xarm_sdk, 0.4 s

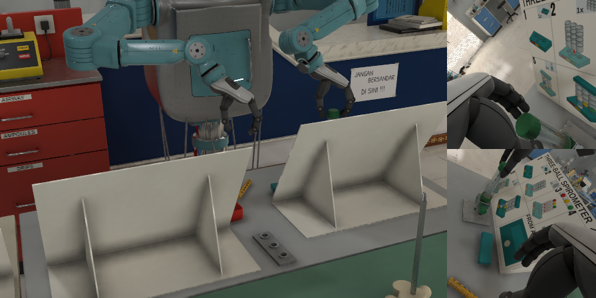R 453 -77 188, 0 0 -100, 67 74 0, 48, tips 15 15 124, 24 78 126, 7 78 125. L 479 184 197, 0 0 -100, -27 -96 0, 43, tips 15 -18 125, 24 -76 125, 7 -76 125. Base. Camera 1703 -603 684, -86 33 -38, 37 93 -3
right.set_servo_cartesian([452.9, -77.4, 187.6, 179.8, -0.1, 138.1])
right.set_gripper_position(428)
right.move_thumb(15.2, 14.9, 123.9)
right.move_index(24.1, 77.9, 125.5)
right.move_middle(7.0, 78.4, 125.0)
left.set_servo_cartesian([478.7, 184.2, 197.4, 179.7, 0.1, -15.5])
left.set_gripper_position(378)
left.move_thumb(15.3, -18.0, 124.5)
left.move_index(23.9, -75.5, 125.3)
left.move_middle(6.6, -76.0, 125.3)
base.move(0.0, 0.0, 0.0)

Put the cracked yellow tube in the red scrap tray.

right.set_servo_cartesian([452.5, -77.6, 187.6, 179.8, -0.2, 138.1])
right.move_thumb(15.3, 14.8, 123.9)
right.move_index(24.0, 78.8, 125.5)
right.move_middle(6.9, 78.5, 125.0)
left.set_servo_cartesian([478.8, 183.1, 198.2, 179.8, 0.0, 19.8])
left.set_gripper_position(379)
left.move_thumb(15.4, -18.1, 124.6)
left.move_index(23.8, -75.3, 125.3)
left.move_middle(6.5, -75.2, 125.5)
base.move(0.0, -0.1, 0.0)
